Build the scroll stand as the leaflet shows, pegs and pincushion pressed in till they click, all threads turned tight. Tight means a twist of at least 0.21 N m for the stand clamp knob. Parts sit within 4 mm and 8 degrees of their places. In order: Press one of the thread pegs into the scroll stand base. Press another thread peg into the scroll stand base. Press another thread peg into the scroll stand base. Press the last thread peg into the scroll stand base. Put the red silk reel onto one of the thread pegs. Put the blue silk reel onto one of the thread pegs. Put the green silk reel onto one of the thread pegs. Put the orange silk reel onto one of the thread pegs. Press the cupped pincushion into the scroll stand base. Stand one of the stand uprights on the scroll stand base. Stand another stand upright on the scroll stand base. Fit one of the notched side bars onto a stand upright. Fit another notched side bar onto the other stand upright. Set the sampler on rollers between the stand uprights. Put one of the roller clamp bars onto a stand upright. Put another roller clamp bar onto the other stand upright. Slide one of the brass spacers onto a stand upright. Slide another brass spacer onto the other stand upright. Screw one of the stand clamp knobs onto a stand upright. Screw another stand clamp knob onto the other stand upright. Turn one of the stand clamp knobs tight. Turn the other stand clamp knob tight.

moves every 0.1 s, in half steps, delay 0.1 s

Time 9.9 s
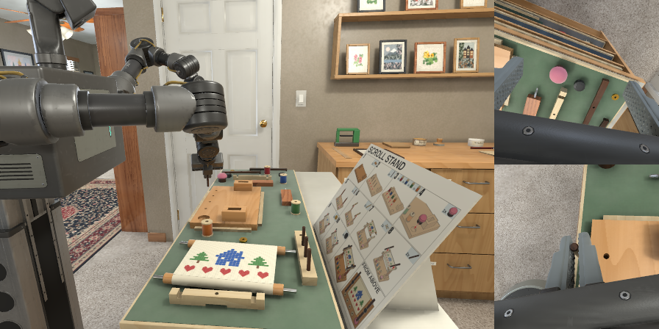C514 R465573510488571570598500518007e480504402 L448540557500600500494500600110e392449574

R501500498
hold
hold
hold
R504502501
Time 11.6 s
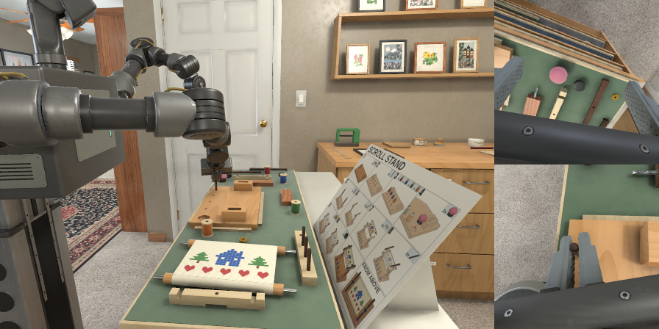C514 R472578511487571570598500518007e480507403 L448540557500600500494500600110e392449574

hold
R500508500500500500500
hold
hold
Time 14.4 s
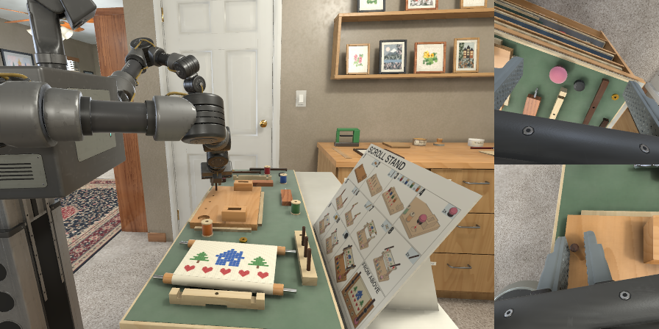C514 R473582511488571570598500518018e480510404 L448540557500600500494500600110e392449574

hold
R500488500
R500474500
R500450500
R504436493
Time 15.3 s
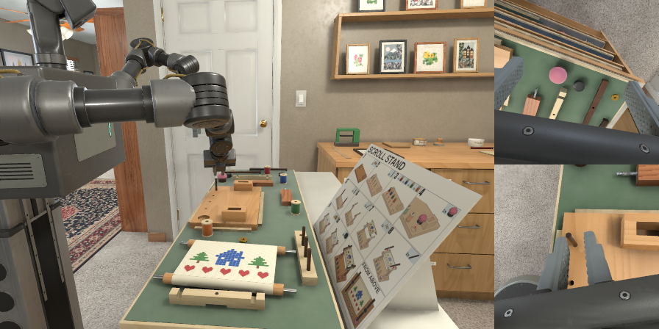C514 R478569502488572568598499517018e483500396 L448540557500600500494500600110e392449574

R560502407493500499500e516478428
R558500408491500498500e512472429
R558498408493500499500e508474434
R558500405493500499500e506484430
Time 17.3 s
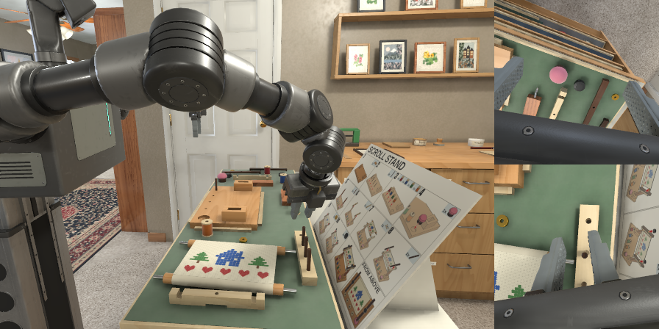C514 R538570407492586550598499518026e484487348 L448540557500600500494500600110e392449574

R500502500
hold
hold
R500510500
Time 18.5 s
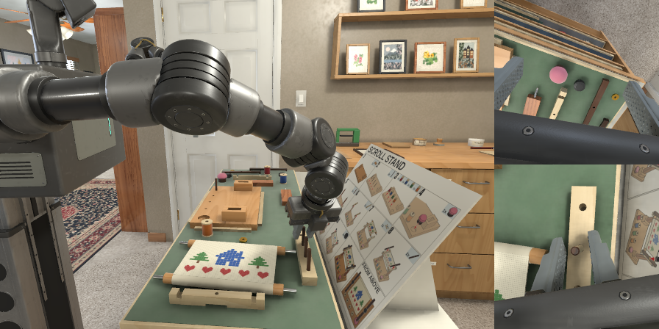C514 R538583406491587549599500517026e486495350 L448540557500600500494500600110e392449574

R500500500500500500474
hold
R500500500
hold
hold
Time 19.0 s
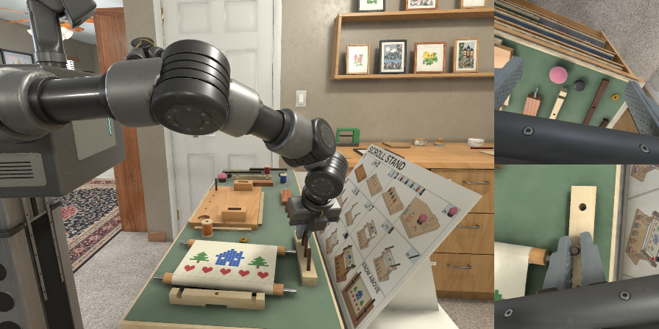C514 R538583406491587549599500517008e486495350 L448540557500600500494500600110e392449574

hold
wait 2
R500482500
R497464503
R487442515
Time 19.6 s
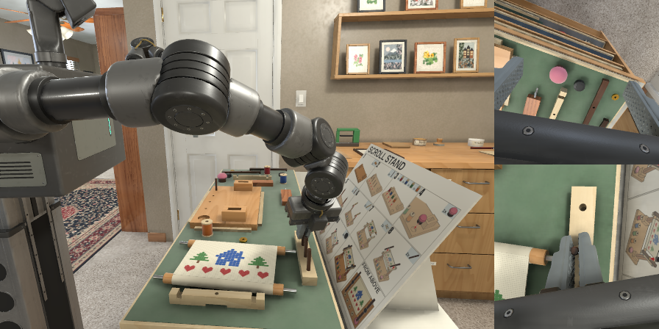C514 R538582406491587549599500517007e486495350 L448540557500600500494500600110e392449574

R473432532
R458436551
R445448566
R437462575
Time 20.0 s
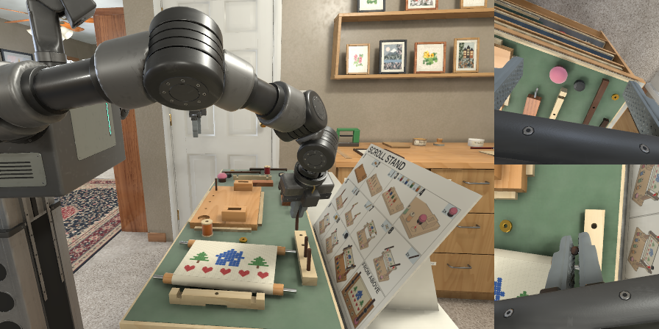C514 R533569413492587549599500517007e484485348 L448540557500600500494500600110e392449574

R433472580
R432484581
R430492584
R431498586500500500500e504492539
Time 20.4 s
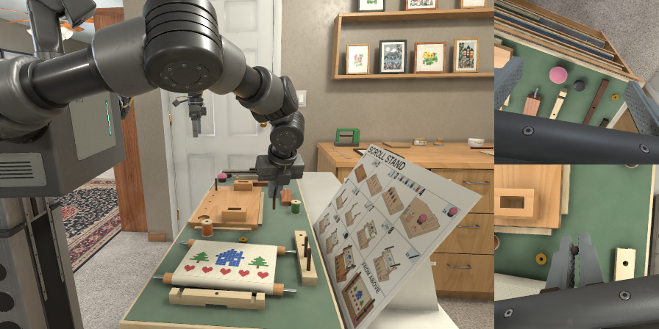C514 R520563429491587549599500517007e483481350 L448540557500600500494500600110e392449574

R430500587
R430500587
R430500584
R431500583
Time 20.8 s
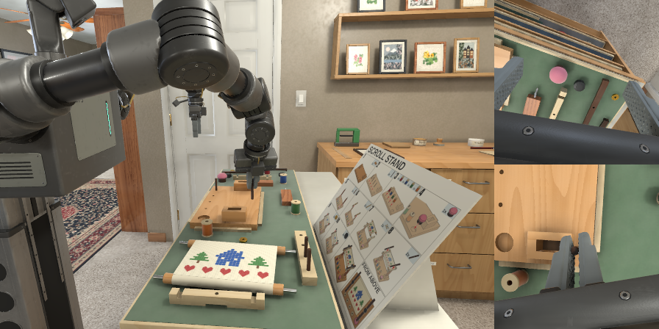C514 R505563447492587549599500517007e484480360 L448540557500600500494500600110e392449574

R430500584
R428500586
R431502586
R434514583
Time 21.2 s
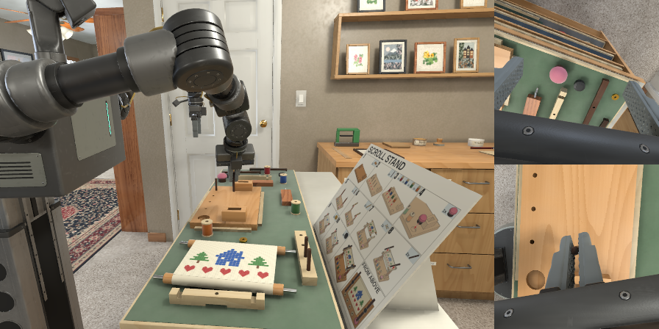C514 R491563465491587549599500517007e484480373 L448540557500600500494500600110e392449574

R436528577
R444542568e489524572
R453546557e490530562
R465538541
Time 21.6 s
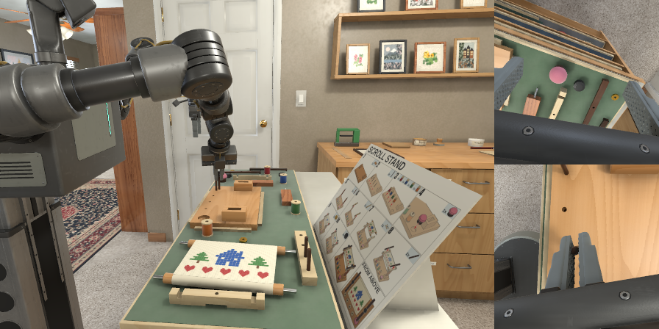C514 R478568481491587549599500517007e483484389 L448540557500600500494500600110e392449574

R477524528
R491510511
hold
R498500499
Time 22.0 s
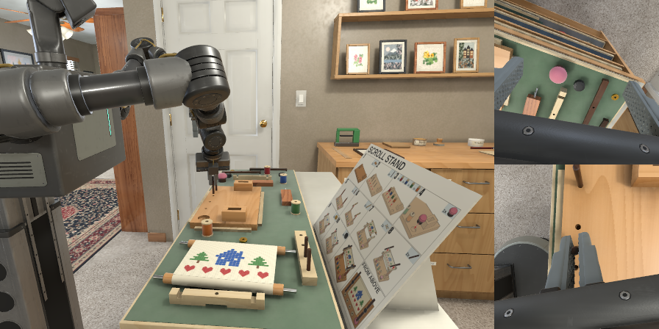C514 R473574488492587549599500517007e481489396 L448540557500600500494500600110e392449574

hold
hold
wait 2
R500502503
R498504509
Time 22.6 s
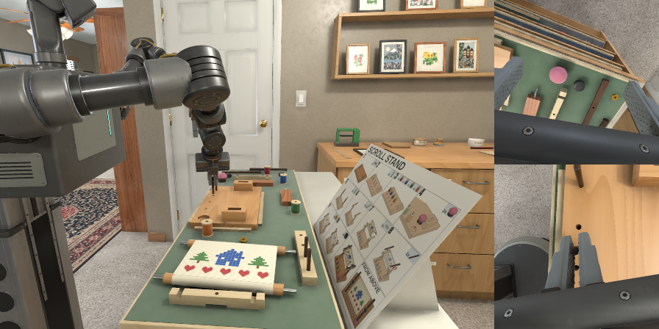C514 R473574488491587549599500517007e481489396 L448540557500600500494500600110e392449574

R497506516
R495504522
R496504523
R496504523
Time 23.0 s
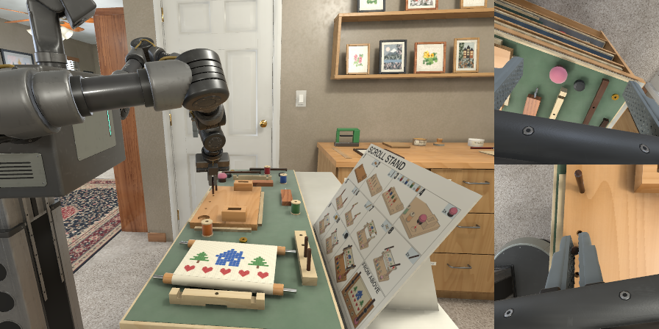C514 R472575491491587549599500517007e481490399 L448540557500600500494500600110e392449574

R497506519
R498506514503500500500
R499510507
R500514500
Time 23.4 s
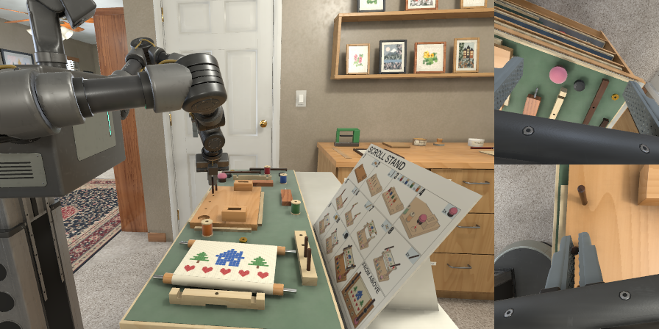C514 R471576495491587549599500517007e479491403 L448540557500600500494500600110e392449574

R500516497
R500514500
R500510500
hold
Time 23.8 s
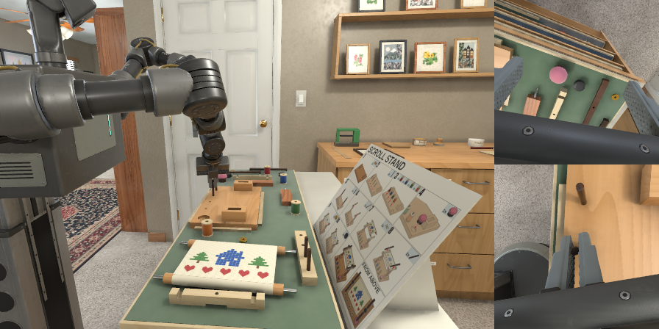C514 R472579495491586550599500517007e480494403 L448540557500600500494500600110e392449574

hold
R500504500
R500506500
R500512500
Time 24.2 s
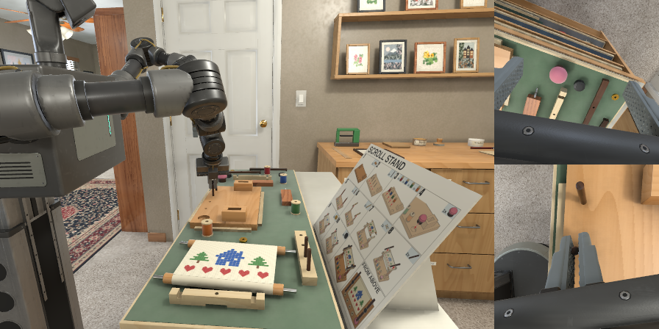C514 R471580495491586550599500517007e480494403 L448540557500600500494500600110e392449574

R500518500
R500520500
R500520500
R500522500
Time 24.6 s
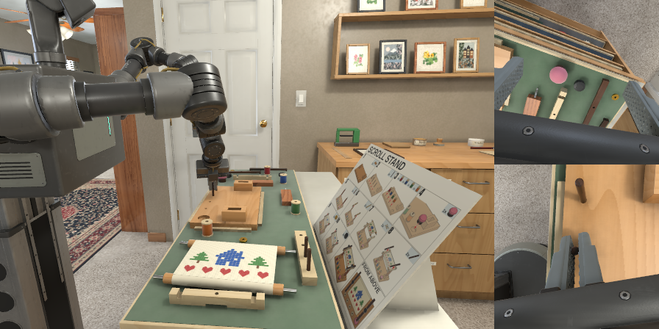C514 R471582495492586550599500517007e480496403 L448539557500600500494500600110e392449574

R500518500
hold
R500516500497500500500
hold
hold
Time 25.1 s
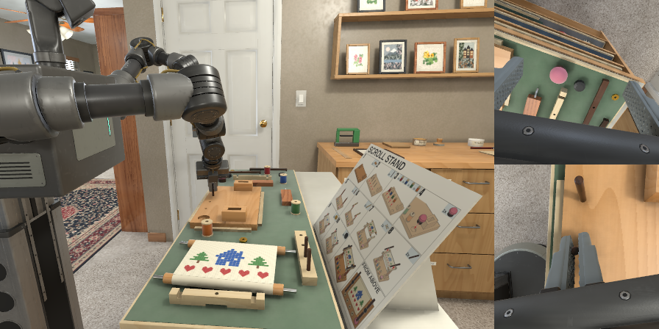C514 R471583495492586550599500517007e480497403 L448539557500600500494500600110e392449574

R500510500
R500504500
R500500500
R500496500
R500494500
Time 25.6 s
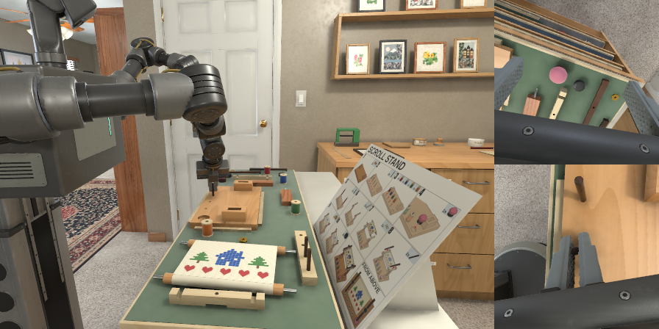C514 R471583495491587549599500517007e480496404 L448540557500600500494500600110e392449574

hold
hold
R500496500
R500500500500500500511
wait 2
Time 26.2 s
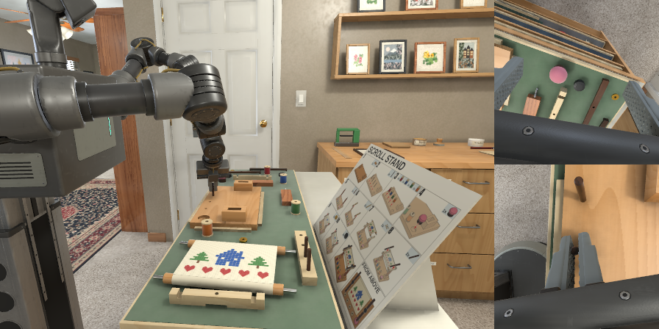C514 R471582495491587549599500517007e479496404 L448540557500600500494500600110e392449574

hold
R500500497
hold
hold
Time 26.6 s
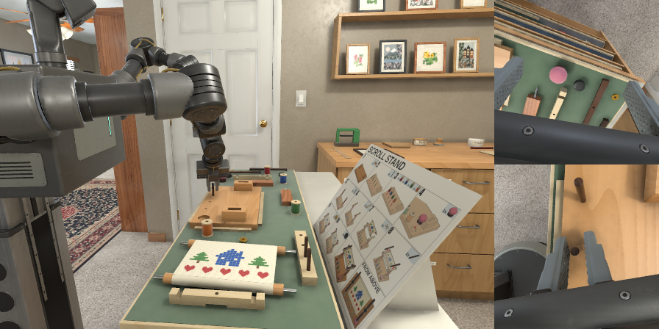C514 R471582495491587549599500517018e479496404 L448540557500600500494500600110e392449574

hold
R500488500
R500474500
R501448498
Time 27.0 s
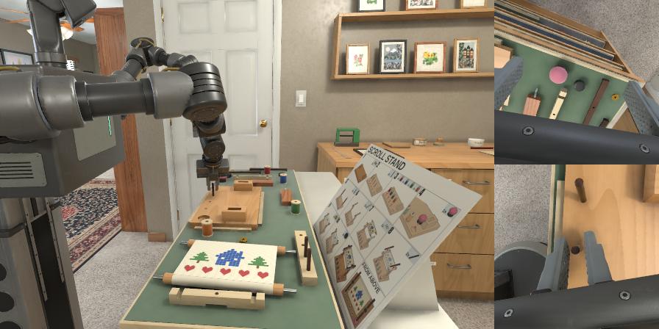C514 R472581495491587549599500517018e479495404 L448540557500600500494500600110e392449574

R504434493
R521444465
R542470434500500500508
R557488412
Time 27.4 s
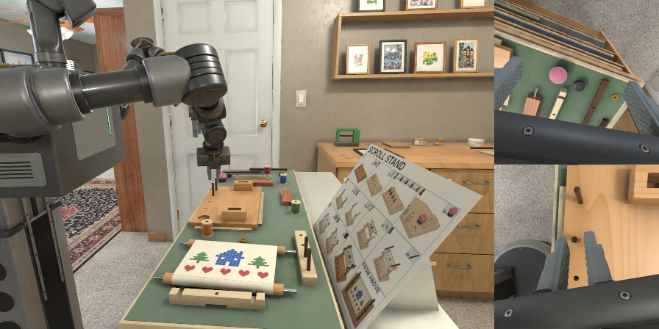C514 R474570490492587549599500517018e480487400 L448540557500600500494500600110e392449574

R564494405e522486409
R562496403e516486412
R560496407e512488411
R560498407e508492415
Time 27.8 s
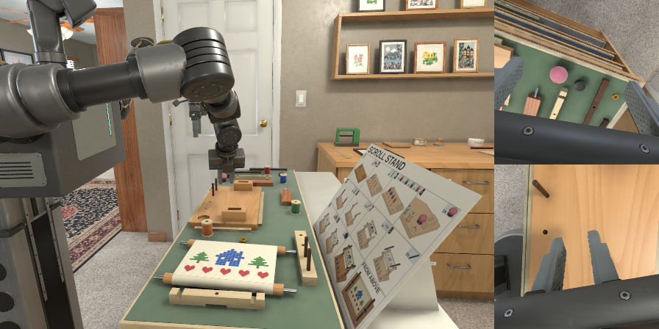C514 R487568471492587549599500517026e484484381 L448540557500600500494500600110e392449574

R563498406
R563496406
R560496407
R560496407
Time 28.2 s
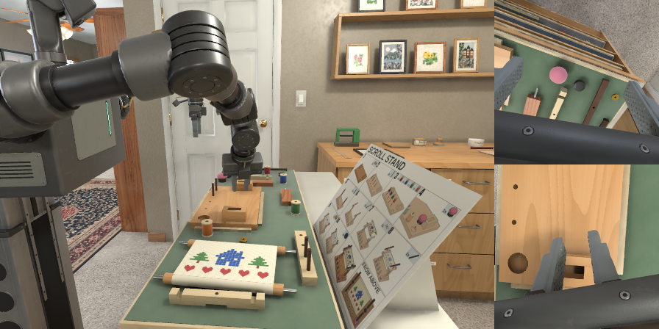C514 R500568451492587549599500517026e485483364 L448540557500600500494500600110e392449574

R563496406
R561496408
R561496408
R561498405
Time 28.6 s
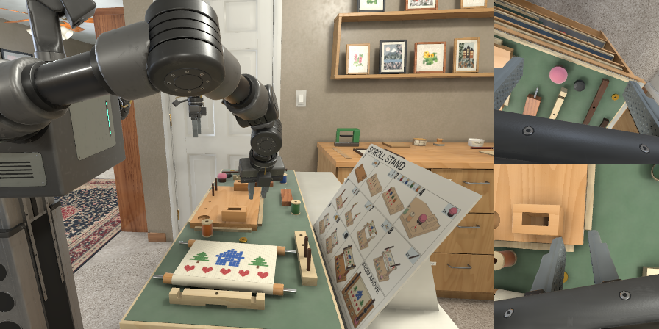C514 R512567432492587549599500517026e484482350 L448540557500600500494500600110e392449574

R561496405
R561496408
R561496408
R561498408
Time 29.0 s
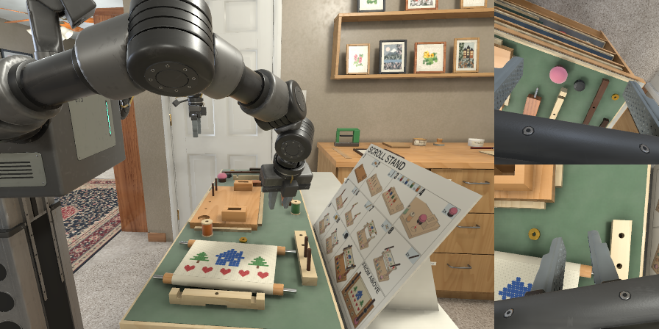C514 R525566412491587549599500517026e482482342 L448540557500600500494500600110e392449574

R559500411
R546518429
R530534455
R514530477
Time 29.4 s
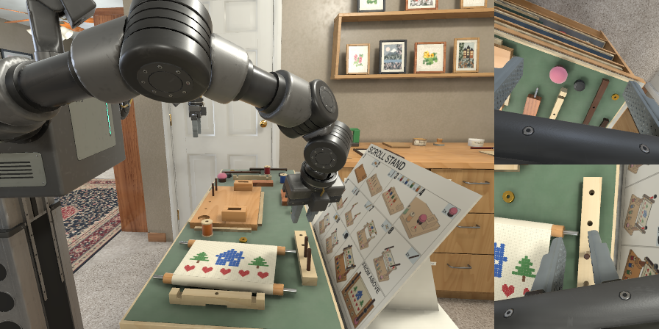C514 R536568396491587549599500517026e481484339 L448540557500600500494500600110e392449574

hold
R500500500
hold
hold
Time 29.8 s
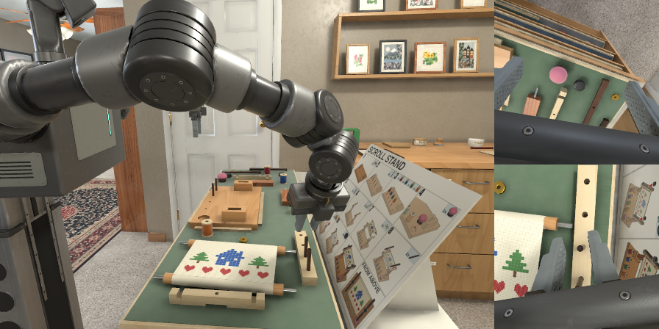C514 R537571394491587549599500517026e482486340 L448540557500600500494500600110e392449574

hold
R500506500
R500514500
R500526500
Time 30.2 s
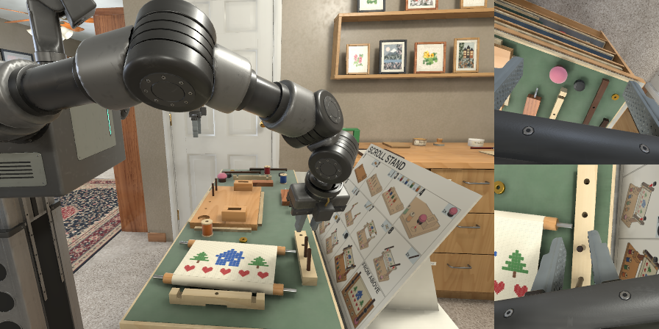C514 R537571394492587549599500517026e482486340 L448540557500600500494500600110e392449574

R500536500
R500544500
R501542498
R501532498
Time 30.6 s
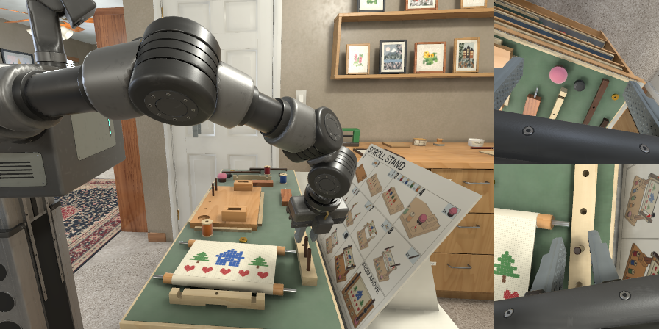C514 R537579394491587549599500517026e483491341 L448540557500600500494500600110e392449574

R500520500
hold
hold
hold
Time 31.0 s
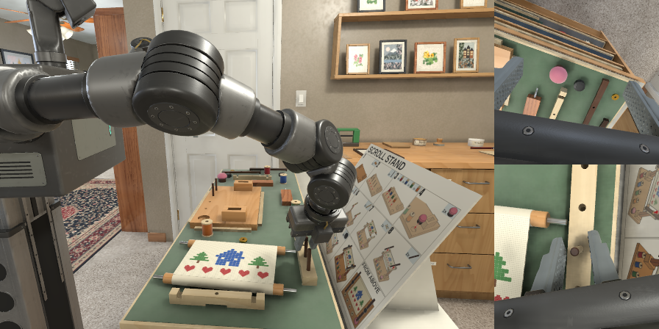C514 R537583394492587549599500517026e484494341 L448540557500600500494500600110e392449574

R500500500500500500474
hold
hold
hold
hold
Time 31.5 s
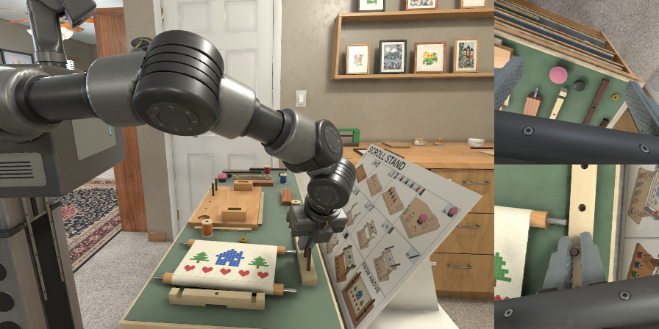C514 R537583394491587549599500517008e484494341 L448540557500600500494500600110e392449574

hold
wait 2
R498478499
R495456503
R476442529
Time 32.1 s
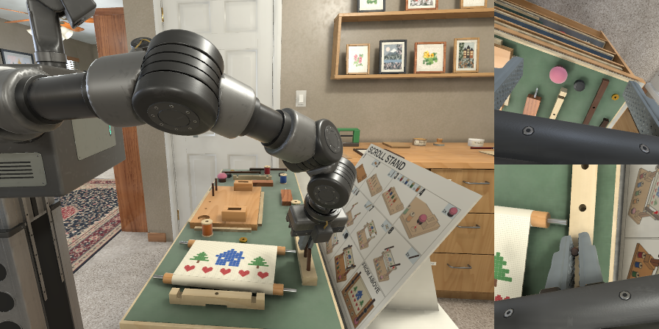C514 R537582394491587549599500517007e483493341 L448540557500600500494500600110e392449574

R453444557
R434456576
R428472583e495486496
R425482586
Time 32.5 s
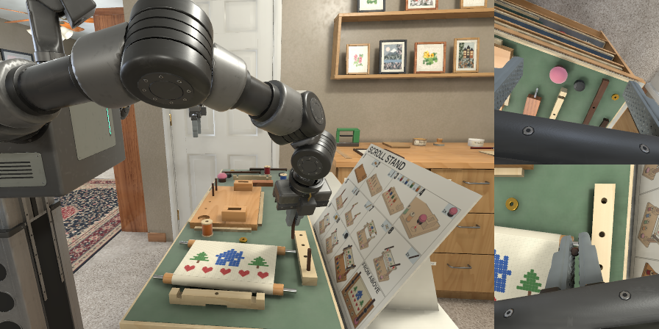C514 R529571404492587549599500517007e481485338 L448540557500600500494500600110e392449574

R427486588
R426486589
R424486591
R426486589
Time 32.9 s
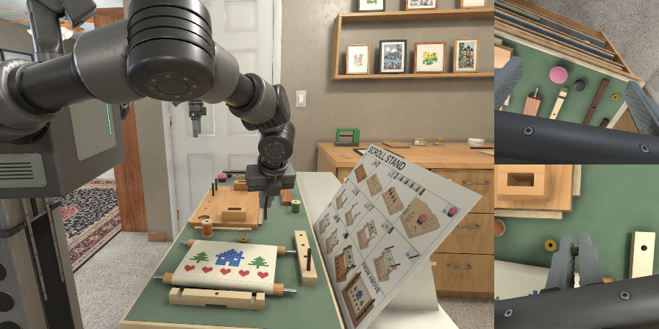C514 R513567422492587549599500517007e482484341 L448539557500600500494500600110e392449574

R424484588
R425486586
R425486586
R425488586e505486572
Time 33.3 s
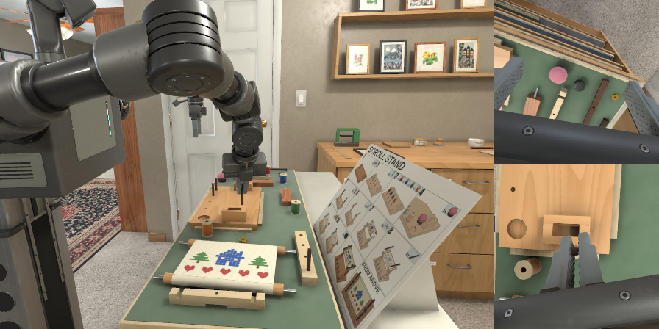C514 R498564441492587549599500517007e484482351 L448540557500600500494500600110e392449574

R427490588
R430506584
R435526578
R442546566
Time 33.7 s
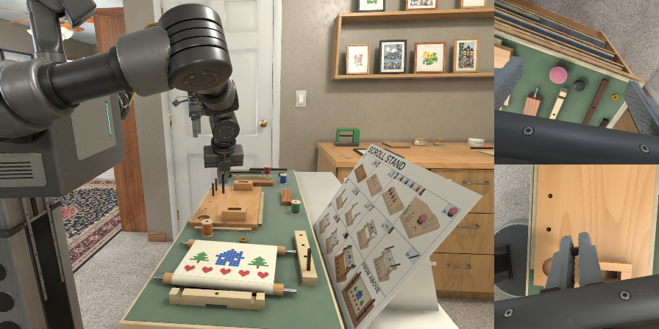C514 R483563459492587549599500517007e485481366 L448540557500600500494500600110e392449574

R452552554
R465544539
R478528526
R490512512
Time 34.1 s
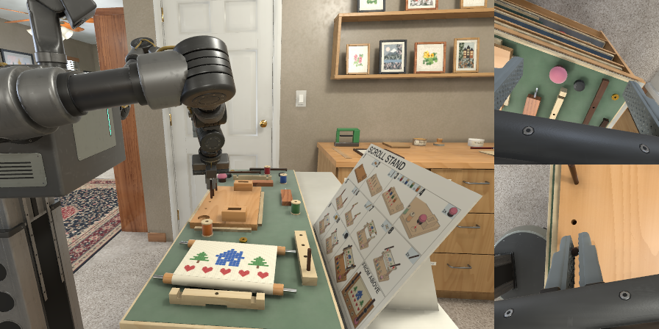C514 R473573471491587549599500517007e485489380 L448540557500600500494500600110e392449574

hold
hold
hold
hold
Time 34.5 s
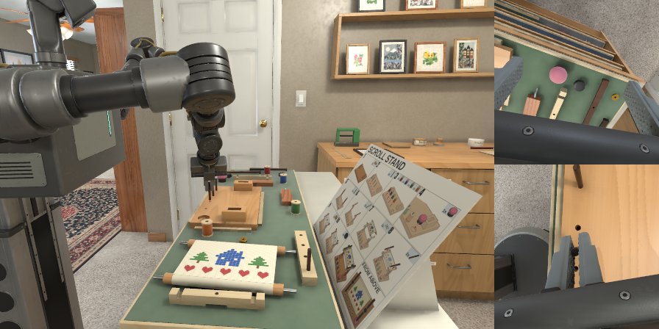C514 R471574473492587549599500517007e485490382 L448540557500600500494500600110e392449574

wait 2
R499502504
R498504509
R496506515
R495506522
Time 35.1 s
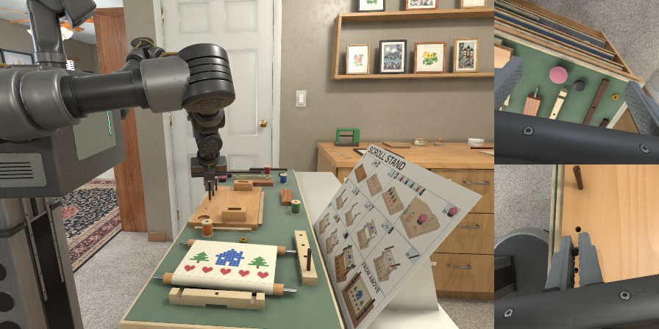C514 R471575474491587549599500517007e485490383 L448540557500600500494500600110e392449574

R495506525
R495504525
R496504517
R497506513
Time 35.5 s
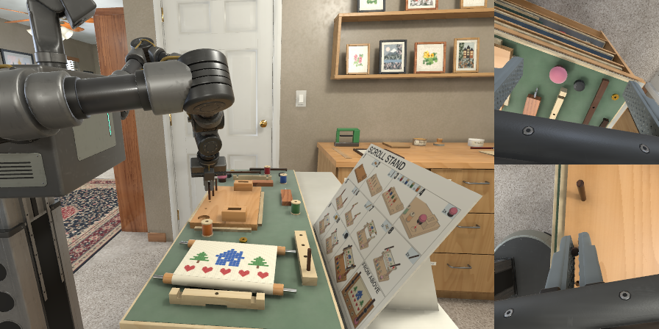C514 R470576479491587549599500517007e484492387 L448540557500600500494500600110e392449574

R498512506
R499516502
R501516498
R500514500
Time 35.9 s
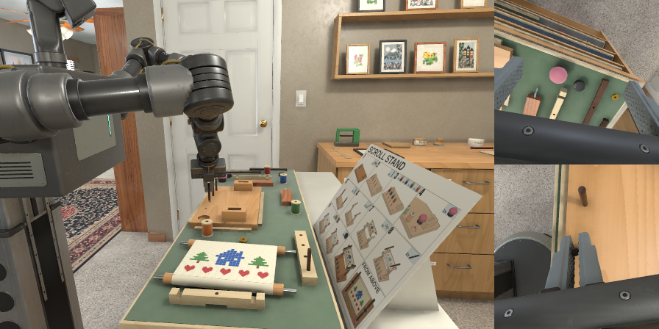C514 R470578480492587549599500517007e484494389 L448540557500600500494500600110e392449574

hold
hold
hold
R500504500
R500506500
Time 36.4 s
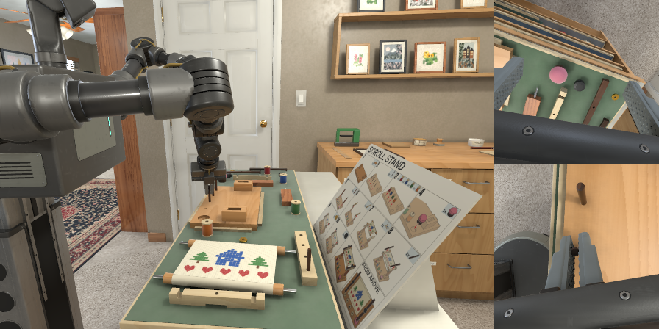C514 R470580480492587549599500517007e484495390 L448540557500600500494500600110e392449574

R500512500
R498518499
R500520500
R500522500
